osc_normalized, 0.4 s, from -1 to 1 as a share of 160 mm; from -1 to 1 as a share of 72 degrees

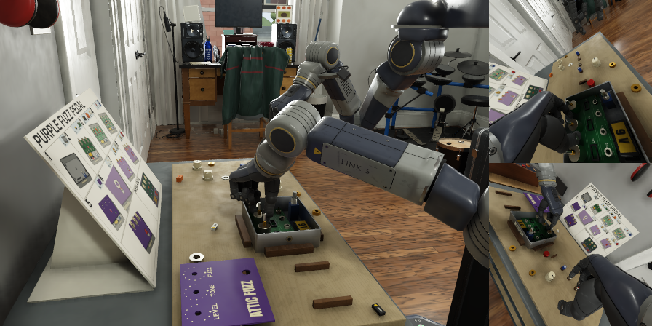R 398 -215 133, 2 1 -100, 90 43 2, 31, tips 15 15 124, 15 79 125, 6 43 74, -10 40 66, -22 39 59. L 522 26 59, 0 -4 -100, -32 95 -4, 15, tips 15 -26 124, 16 -69 125, 6 -43 73, -10 -40 63, -21 -39 58. Base. Camera 669 680 405, -17 -93 -34, -99 17 1

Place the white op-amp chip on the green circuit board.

[0.000, 0.000, 0.000, 0.000, 0.000, 0.000, 0.36, 0.000, 0.000, 0.000, 0.000, 0.000, 0.000, 0.000, 0.000, 0.000, 0.000, 0.000, 0.000, 0.000, 0.000, 0.000, -0.002, 0.000, 0.166, 0.000, 0.000, 0.000, 0.68, 0.000, 0.000, 0.000, 0.000, 0.000, 0.000, 0.000, 0.002, 0.009, 0.000, 0.001, 0.013, -0.002, 0.001, 0.007, 0.000, 0.000, 0.000]
